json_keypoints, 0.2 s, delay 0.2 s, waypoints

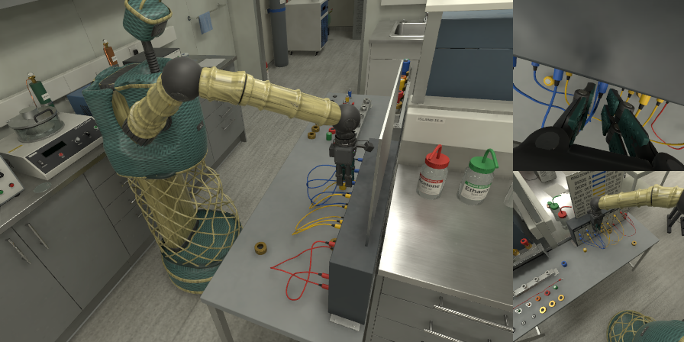R 884 -289 173, 4 0 -100, -15 -99 -1, 23. Camera 915 -1163 875, -30 74 -60, 95 28 -12
{"arm": {"points": [878.4, -288.9, 292.6, 886.9, -267.7, 172.8, 880.7, -309.9, 172.5]}}

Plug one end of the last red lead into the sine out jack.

{"arm": {"points": [845.1, -283.4, 320.1, 853.0, -262.0, 200.4, 847.4, -304.4, 200.1]}}
